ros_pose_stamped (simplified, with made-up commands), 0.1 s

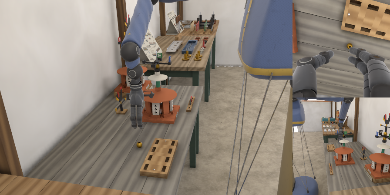R 644 -19 123, 0 0 -100, -6 100 0, 45, tips 0 -34 177, 15 33 178, -15 33 178. Base. Camera 327 1248 784, 19 -91 -38, -98 -18 -6
pose: {position: {x: 0.6441, y: -0.0185, z: 0.1228}, orientation: {x: -0.031, y: 1.000, z: -0.001, w: 0.000}}
gripper: {position: 0.0450}
thumb: {thumb_x: 0.0000, thumb_y: -0.0344, thumb_z: 0.1766}
index: {index_x: 0.0152, index_y: 0.0330, index_z: 0.1781}
middle: {middle_x: -0.0152, middle_y: 0.0332, middle_z: 0.1779}
base: {forward: 0.0000, left: 0.0000, turn_left: 0.000}

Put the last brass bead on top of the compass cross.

pose: {position: {x: 0.6425, y: 0.0107, z: 0.0826}, orientation: {x: -0.040, y: 0.999, z: 0.001, w: 0.000}}
gripper: {position: 0.0456}
thumb: {thumb_x: 0.0000, thumb_y: -0.0347, thumb_z: 0.1766}
index: {index_x: 0.0152, index_y: 0.0333, index_z: 0.1782}
middle: {middle_x: -0.0152, middle_y: 0.0336, middle_z: 0.1779}
base: {forward: -0.0001, left: -0.0001, turn_left: 0.000}
